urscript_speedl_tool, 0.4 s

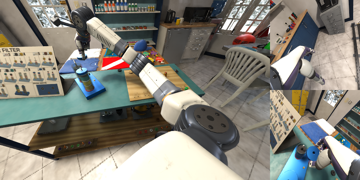R -325 234 545, -18 98 -12, -58 0 82, 35, tips 15 13 124, 15 80 126, 6 45 63, -10 42 56, -22 42 51. L -569 240 -544, 0 100 0, 64 0 77, 96, tips 15 12 123, 21 -106 124, 4 -106 125, -13 -107 122, -28 -104 102. Base. Head -43 44. Camera 445, 0 70 72, 100 0 0

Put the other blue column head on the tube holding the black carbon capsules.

speedl(in_tool([0.103, 0.046, 0.017, 0.00, 0.02, 0.00]), a=5) # right
rq_move(203) # right
set_thumb([0.000, 0.000, 0.000]) # right
set_index([0.000, 0.000, 0.000]) # right
set_middle([0.000, 0.000, 0.000]) # right
set_ring([0.000, 0.000, 0.000]) # right
set_little([0.000, 0.000, 0.000]) # right
speedl(in_tool([0.000, 0.000, 0.000, 0.00, 0.00, 0.00]), a=5) # left
rq_move(0) # left
set_thumb([0.000, 0.000, 0.000]) # left
set_index([0.000, 0.000, 0.000]) # left
set_middle([0.000, 0.000, 0.000]) # left
set_ring([0.000, 0.000, 0.000]) # left
set_little([0.000, 0.000, 0.000]) # left
set_base([0.000, 0.000, 0.000])
set_head([0.00, 0.00])
